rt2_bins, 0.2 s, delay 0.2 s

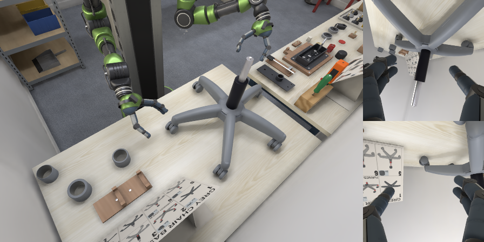R 542 -165 201, 68 54 -50, -62 78 0, 108, tips 0 -63 145, 12 62 146, -12 62 147. L 421 354 276, 44 -63 -64, 74 66 -14, 95, tips 0 57 146, 12 -56 147, -12 -55 147. Base. Camera 967 -295 855, -49 28 -83, 44 90 4

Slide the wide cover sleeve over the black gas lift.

0 128 86 118 124 134 108 37 128 128 128 128 128 128 128 128 128 128 128 128 128 128 128 61 128 128 128 128 128 128 128 128 128 128 128 128
